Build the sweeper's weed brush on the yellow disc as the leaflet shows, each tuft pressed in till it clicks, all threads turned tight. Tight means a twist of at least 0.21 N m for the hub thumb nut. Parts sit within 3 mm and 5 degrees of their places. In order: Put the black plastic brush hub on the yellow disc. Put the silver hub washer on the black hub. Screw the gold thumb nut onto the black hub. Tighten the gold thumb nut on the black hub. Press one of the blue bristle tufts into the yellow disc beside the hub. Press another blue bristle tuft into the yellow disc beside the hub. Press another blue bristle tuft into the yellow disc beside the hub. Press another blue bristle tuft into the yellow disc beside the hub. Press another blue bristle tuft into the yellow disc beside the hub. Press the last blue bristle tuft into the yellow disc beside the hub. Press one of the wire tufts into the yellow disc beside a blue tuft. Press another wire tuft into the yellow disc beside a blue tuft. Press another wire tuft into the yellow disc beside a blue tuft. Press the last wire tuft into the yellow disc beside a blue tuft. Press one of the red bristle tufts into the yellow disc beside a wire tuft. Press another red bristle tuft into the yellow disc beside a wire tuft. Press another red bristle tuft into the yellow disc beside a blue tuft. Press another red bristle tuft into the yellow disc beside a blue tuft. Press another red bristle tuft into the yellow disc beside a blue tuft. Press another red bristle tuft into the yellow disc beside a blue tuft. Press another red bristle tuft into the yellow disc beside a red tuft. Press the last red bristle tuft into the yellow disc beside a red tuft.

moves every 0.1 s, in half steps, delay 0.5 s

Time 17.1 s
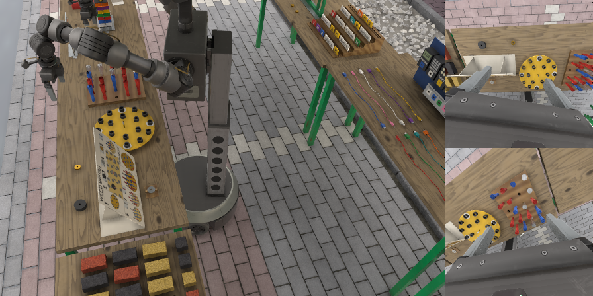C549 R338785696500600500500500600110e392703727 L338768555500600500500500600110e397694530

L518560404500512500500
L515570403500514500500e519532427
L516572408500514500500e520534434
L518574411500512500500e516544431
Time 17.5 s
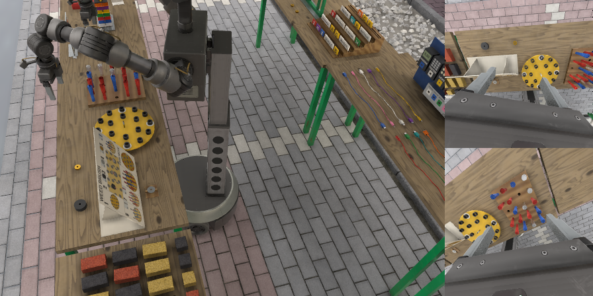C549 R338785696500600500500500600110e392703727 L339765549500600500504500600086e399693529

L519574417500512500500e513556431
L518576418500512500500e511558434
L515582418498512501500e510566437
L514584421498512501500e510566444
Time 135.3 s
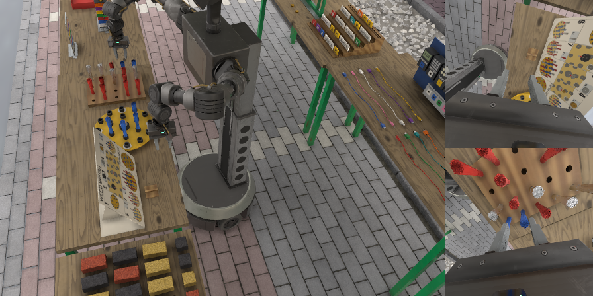C549 R364842718500600500400500499042e405753756 L449808514500600500403500475042e496714484

hold
hold
hold
R501528502
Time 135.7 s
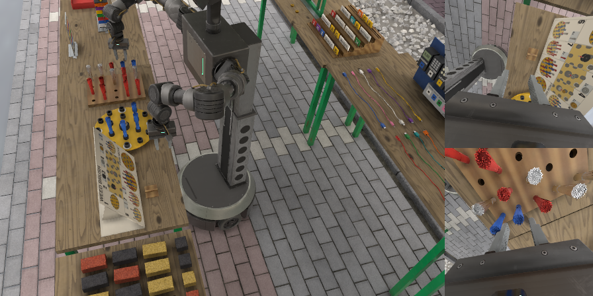C549 R362849721500600500400500499042e405755756 L449808514500600500403500475042e496714484

R501556502
R501572502
R499566498
R500550500e495522491
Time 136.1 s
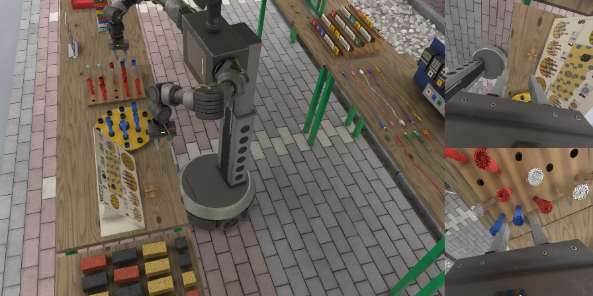C549 R362850721500600500400500499042e405755756 L449808514500600500403500475042e496714484

R500530500
hold
R502502499
hold
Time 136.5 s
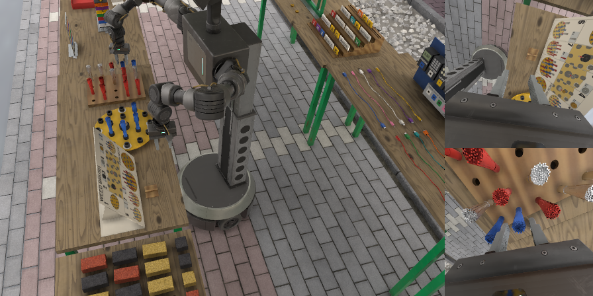C549 R362860721500600500400500499042e401758753 L449808514500600500403500475042e496714484

R500500500500500500471
hold
R500500500
hold
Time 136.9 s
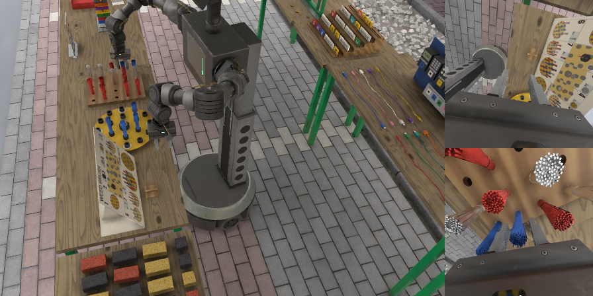C549 R362865721500600500400500499042e401760752 L449808514500600500403500475042e496714484

hold
hold
hold
hold
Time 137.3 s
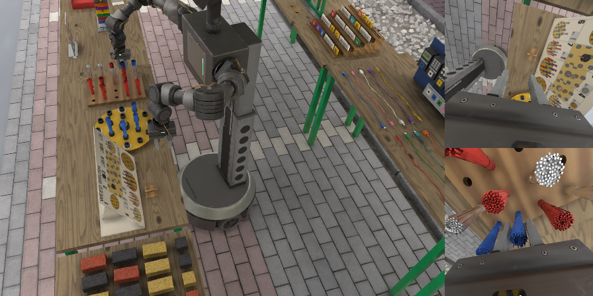C549 R362865721500600500400500499026e401760753 L449808514500600500403500475042e496714484

R500460500
R500420500
R499388498
R502384496
R497384476
R492396453
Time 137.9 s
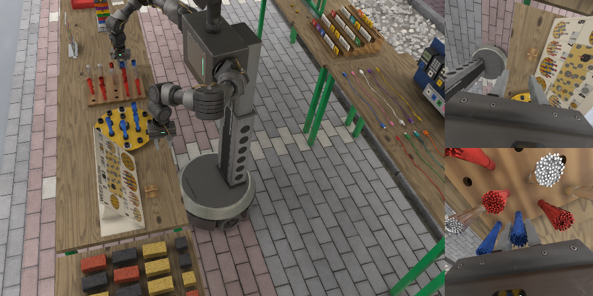C549 R363864721500600500400500499026e402760753 L449808514500600500403500475042e496714484

R487420421e458454458
R483446397e439440436
R481468385
R485486380
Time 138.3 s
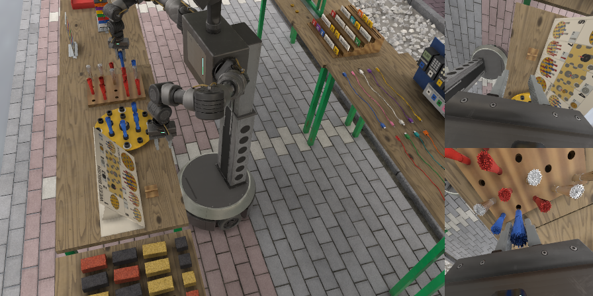C549 R363842720499600500400499499026e406755757 L449808514500600500403500475042e496714484

R489500380e435466411
R489502380e439464401
R491502379
R495504378
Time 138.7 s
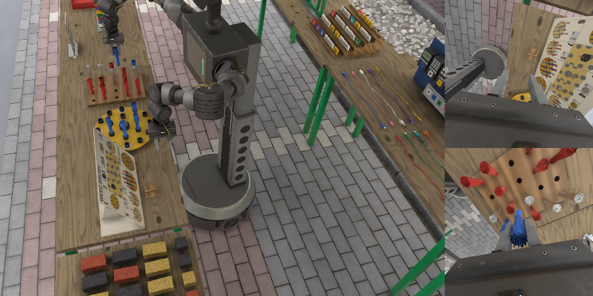C549 R359829702500600500400500499026e396745747 L449808514500600500403500475042e497715484

R500504378
R502504379
R507504378e468494395
R510504379e474496389
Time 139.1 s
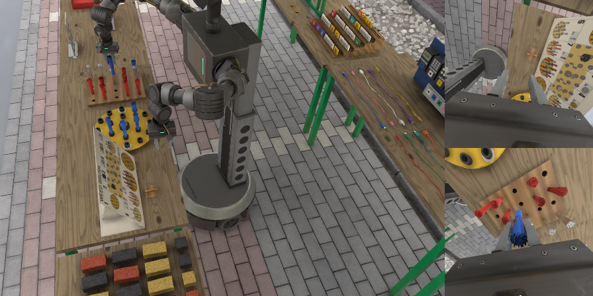C549 R357830678500600501400500499026e383739728 L449808514500600500403500475042e496714484

R513504381e480498392
R515506380e486502391
R519512382
R520520384
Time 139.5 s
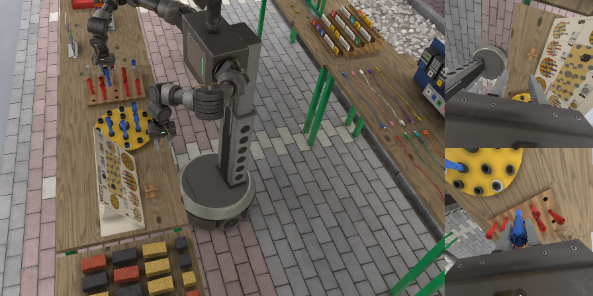C549 R357830657500600501400500499026e377739713 L449808514500600500403500475042e496714484

R520538391
R518558407
R511568439
R505564474
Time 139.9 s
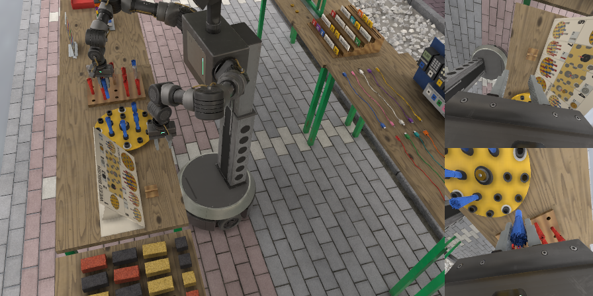C549 R359832631500600500400500499026e372739685 L449808514500600500403500475042e496714484

R500546496
R499526503
R499510503
hold
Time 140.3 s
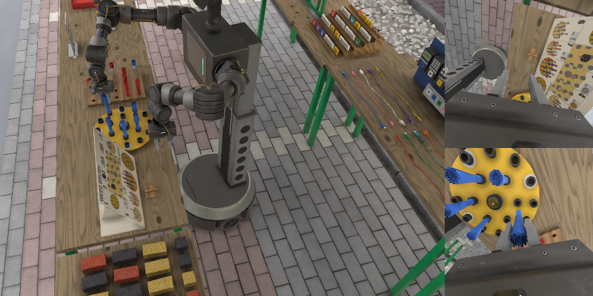C549 R363840613500600501400500499026e372745670 L449808514500600500403500475042e496714484

R500502500
hold
hold
hold
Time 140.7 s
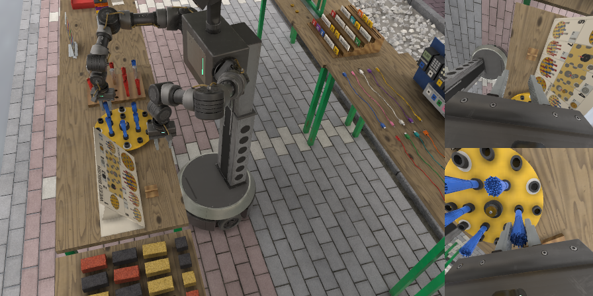C549 R363849612500600500400500499026e372752665 L449808514500600500403500475042e496714484

hold
hold
R500504500
R498510501
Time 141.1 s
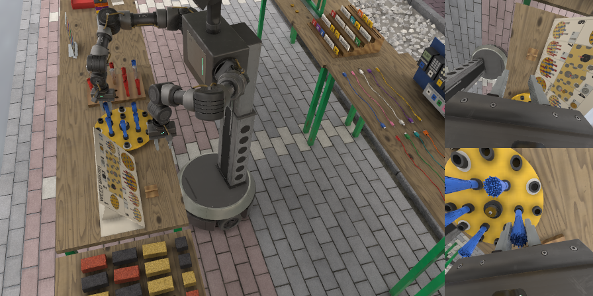C549 R363849611500600500400500499026e372752665 L449808514500600500403500475042e496714484

R498516501
R500520500
R501522502e500508496
R501520502
R500512500
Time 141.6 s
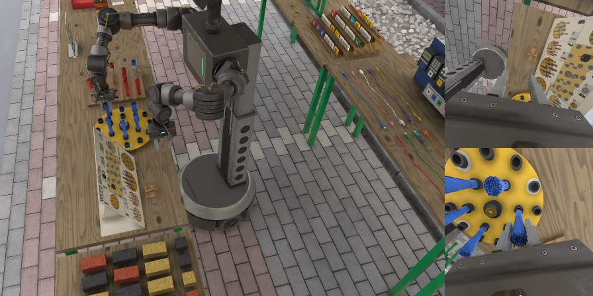C549 R363849611500600500400500499026e372752665 L449808514500600500403500475042e496714484

hold
hold
hold
R500512500
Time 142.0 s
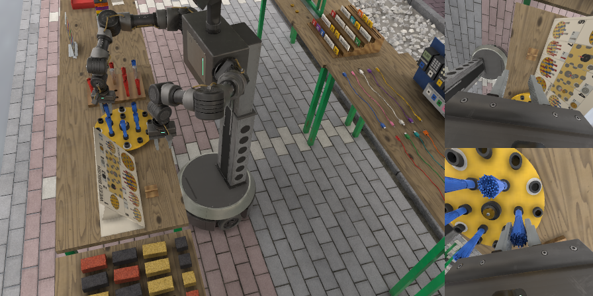C549 R362854612500600500400500499026e372755664 L449808514500600500403500475042e496715484

R500526500
R500532500
R500532500
R499536503
hold
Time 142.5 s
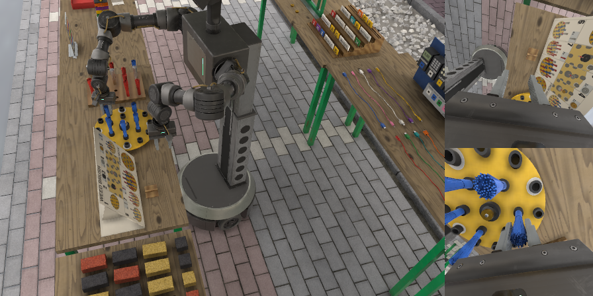C549 R362855612500600500400500499026e372756664 L449808514500600500403500475042e496715484

R499524503
R499512503
R499502503
R499496503
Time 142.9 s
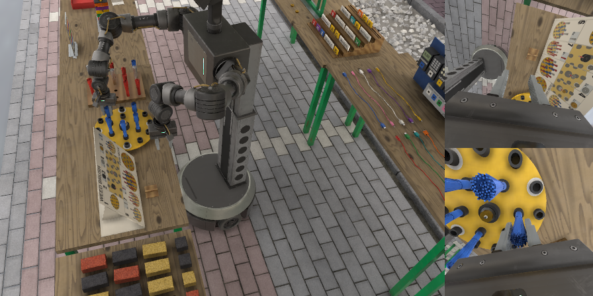C549 R363857611499600500400499499026e372757663 L450807514500600500403500475042e496714484

R499494503
hold
hold
R501494502501500497516
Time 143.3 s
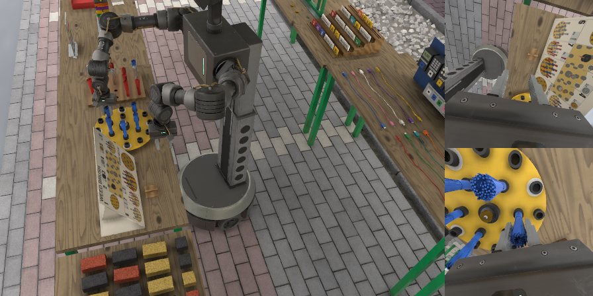C549 R363857611499600499400499499026e372757664 L449808514500600500403500475042e496715484

hold
hold
hold
hold
R500502500500500500500
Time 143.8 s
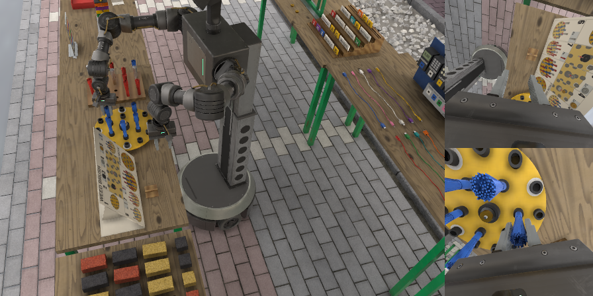C549 R363857611499600500400499499026e372757664 L449808514500600500403500475042e497714484

hold
hold
hold
R500458500
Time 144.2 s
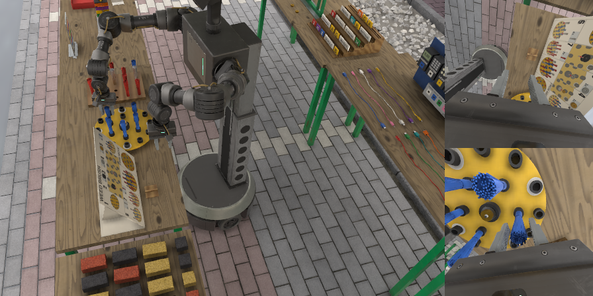C549 R363856612500600500400500499042e372757664 L449808514500600500403500475042e496714484

R501416502e500438512
R501384509
R504390526
R508418559
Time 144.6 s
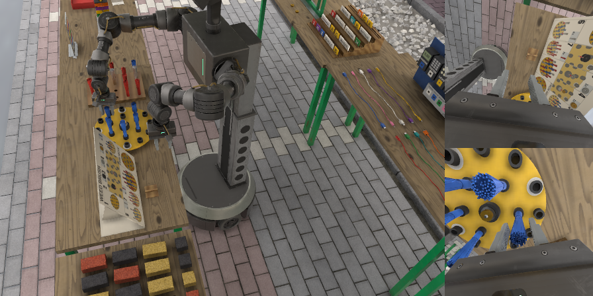C549 R363856612500600500400500499042e372757664 L449808514500600500403500475042e496715484

R512458596
R514490621
R515504627e502494621
R517510626
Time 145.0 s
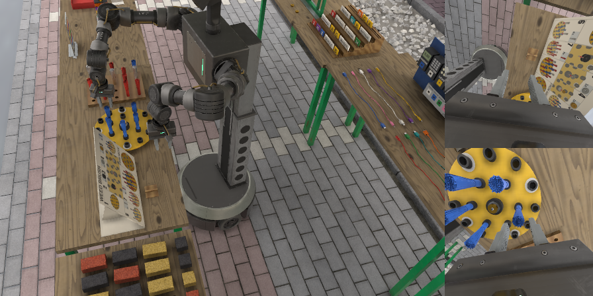C549 R363837613500600500400500499042e372744669 L449808514500600500403500475042e497715484

R518508623
R516510622
R516510622
R517510626
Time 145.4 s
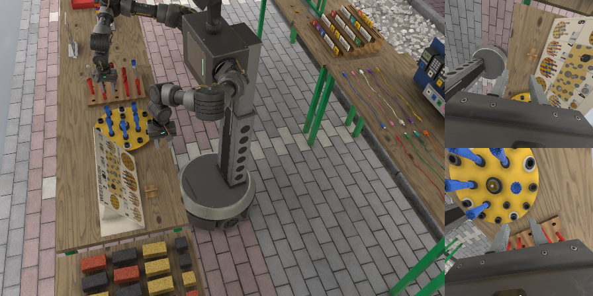C549 R365832634500600500400500499042e372740690 L449808514500600500403500475042e497715484

R516510624e549508613
R516510624
R516510622
R518510623
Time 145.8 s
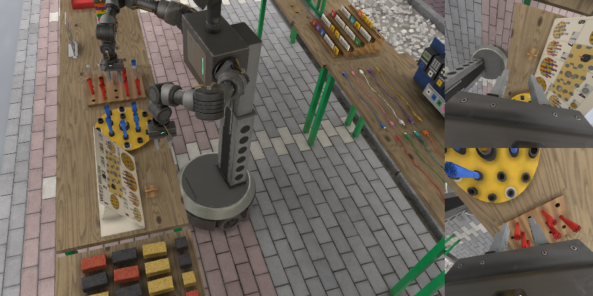C549 R369834659500600500400500499042e377742714 L449808514500600500403500475042e496714484

R516510624
R515508623
R516510624
R516518622
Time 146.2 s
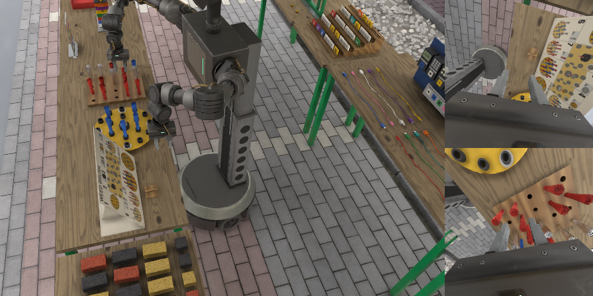C549 R372836683500600499400500499042e388745737 L449808514500600500403500475042e496714484

R516528613
R512544584
R506552551
R501544521
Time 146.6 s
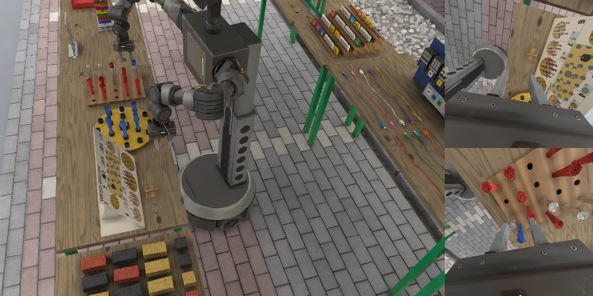C549 R375838704500600499400500499042e401750752 L449808514500600500403500475042e496714484

R499526506
R499510498
R502504499
hold
